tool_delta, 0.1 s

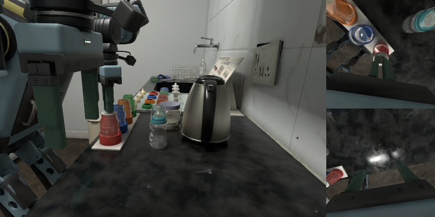R -117 97 257, 0 100 1, -7 1 -100, 89. L -155 159 558, 1 100 -1, 53 -1 -85, 11. Base. Camera 276, 1 27 96, 100 -3 0

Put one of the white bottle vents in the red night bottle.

R500500500 L500500500500500500511 B500500500
